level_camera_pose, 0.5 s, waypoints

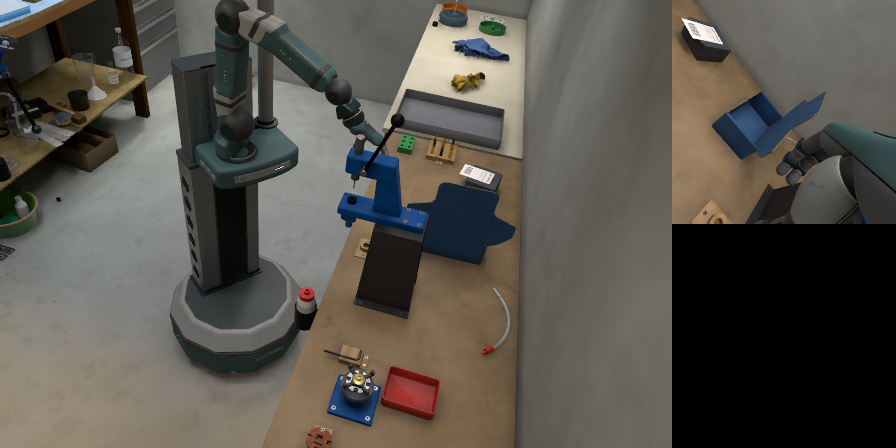R 175 887 1291, -3 99 -15, 98 0 -22, 51, tips 15 14 124, 21 80 125, 4 80 126. Base. Camera 1169, 6 66 75, 100 -9 0
R544722573497599485598500478051t500500500i500500500m500500500 B500500500

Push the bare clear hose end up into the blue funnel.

R544722573497599486598500478051 B635503528
